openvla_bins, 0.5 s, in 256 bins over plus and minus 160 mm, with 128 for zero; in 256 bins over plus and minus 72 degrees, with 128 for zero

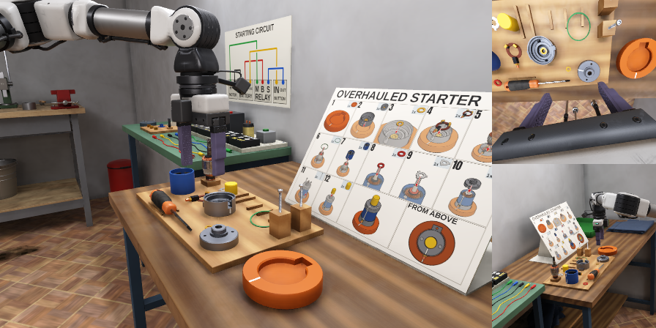R -79 -1 607, 2 97 25, 66 17 -73, 88. Camera 298, -2 -97 -25

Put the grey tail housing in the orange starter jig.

137 144 177 127 65 112 204
